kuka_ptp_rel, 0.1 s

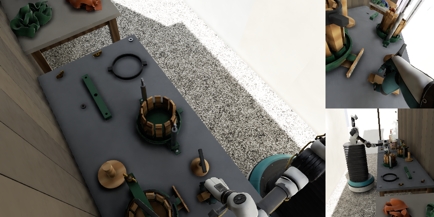R joints 42 -8 53 -46 -89 107, 604 -266 36, 22 -3 -97, -15 -99 0, 22, tips 15 21 124, 15 73 126, 6 43 74, -10 40 66, -21 39 59. Torso joints 311. Base. Camera 842 -193 1104, -25 -41 -87, -85 53 -1

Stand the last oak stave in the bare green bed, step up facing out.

PTP_REL {A1 0.13, A2 0.08, A3 -1.09, A4 0.04, A5 0.70, A6 0.66}
